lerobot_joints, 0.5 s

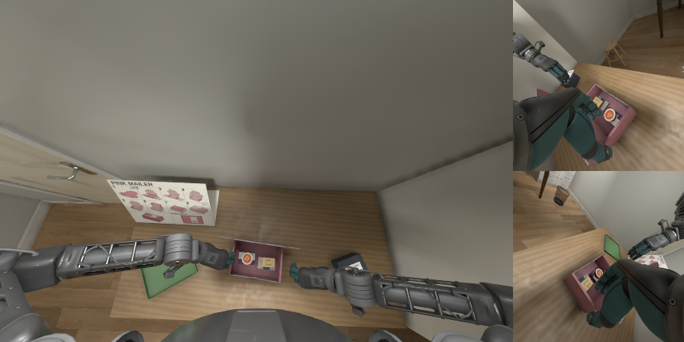R joints 37 80 -118 139 2 -22 -7, 97 -183 198, 20 -1 -98, -16 99 -5, 43, tips 15 18 124, 21 76 126, 4 76 125, -13 77 122. L joints 43 67 -105 137 48 -42 -43, 153 147 211, 13 7 -99, 43 90 12, 61, tips 15 -9 124, 21 -85 125, 4 -85 125, -12 -85 121. Torso joints 712. Base. Head 0 69. Camera 216 0 951, 36 0 -93, 0 -100 0
{"right_j1.pos": 36.7, "right_j2.pos": 79.7, "right_j3.pos": -118.1, "right_j4.pos": 139.0, "right_j5.pos": 2.0, "right_j6.pos": -22.3, "right_j7.pos": -7.4, "right_grip.pos": 45, "right_thumb_x.pos": 15.3, "right_thumb_y.pos": 17.8, "right_thumb_z.pos": 124.2, "right_index_x.pos": 21.1, "right_index_y.pos": 76.1, "right_index_z.pos": 125.5, "right_middle_x.pos": 4.1, "right_middle_y.pos": 76.3, "right_middle_z.pos": 125.3, "right_ring_x.pos": -12.6, "right_ring_y.pos": 76.5, "right_ring_z.pos": 121.6, "left_j1.pos": 42.6, "left_j2.pos": 67.3, "left_j3.pos": -104.9, "left_j4.pos": 137.0, "left_j5.pos": 48.2, "left_j6.pos": -41.9, "left_j7.pos": -43.1, "left_grip.pos": 63, "left_thumb_x.pos": 15.0, "left_thumb_y.pos": -9.0, "left_thumb_z.pos": 124.2, "left_index_x.pos": 21.1, "left_index_y.pos": -84.5, "left_index_z.pos": 125.5, "left_middle_x.pos": 3.6, "left_middle_y.pos": -84.8, "left_middle_z.pos": 125.5, "left_ring_x.pos": -12.3, "left_ring_y.pos": -84.6, "left_ring_z.pos": 121.3, "t1.pos": 712.5, "forward.pos": 0.0, "left.pos": 0.0, "turn_left.pos": 0.0, "pan.pos": -0.1, "tilt.pos": 68.7}

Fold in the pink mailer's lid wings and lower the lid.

{"right_j1.pos": 67.6, "right_j2.pos": 70.5, "right_j3.pos": -132.3, "right_j4.pos": 138.1, "right_j5.pos": 58.7, "right_j6.pos": -26.2, "right_j7.pos": -69.8, "right_grip.pos": 45, "right_thumb_x.pos": 15.4, "right_thumb_y.pos": 17.7, "right_thumb_z.pos": 124.2, "right_index_x.pos": 21.4, "right_index_y.pos": 75.8, "right_index_z.pos": 125.5, "right_middle_x.pos": 4.1, "right_middle_y.pos": 75.8, "right_middle_z.pos": 125.3, "right_ring_x.pos": -12.6, "right_ring_y.pos": 76.6, "right_ring_z.pos": 121.6, "left_j1.pos": 54.1, "left_j2.pos": 63.3, "left_j3.pos": -107.0, "left_j4.pos": 130.9, "left_j5.pos": 78.9, "left_j6.pos": -45.8, "left_j7.pos": -91.2, "left_grip.pos": 64, "left_thumb_x.pos": 14.8, "left_thumb_y.pos": -8.7, "left_thumb_z.pos": 124.2, "left_index_x.pos": 21.1, "left_index_y.pos": -84.7, "left_index_z.pos": 125.4, "left_middle_x.pos": 3.6, "left_middle_y.pos": -85.5, "left_middle_z.pos": 125.5, "left_ring_x.pos": -12.3, "left_ring_y.pos": -84.3, "left_ring_z.pos": 121.2, "t1.pos": 712.9, "forward.pos": 0.0, "left.pos": 0.2, "turn_left.pos": 0.0, "pan.pos": 0.0, "tilt.pos": 68.7}
